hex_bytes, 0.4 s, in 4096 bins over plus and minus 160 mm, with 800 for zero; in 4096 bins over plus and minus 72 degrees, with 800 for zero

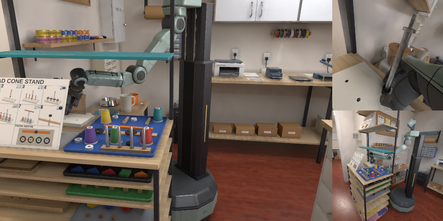R -549 423 1311, -37 93 -7, -18 0 98, 31, tips 18 32 148, 31 82 150, 7 83 150, -13 50 71. Base. Camera 1327, 0 31 95, 100 0 0

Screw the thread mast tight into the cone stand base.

800800800800800800B498058117FF7FD7EE7FF8037DF8008017FE839800800800
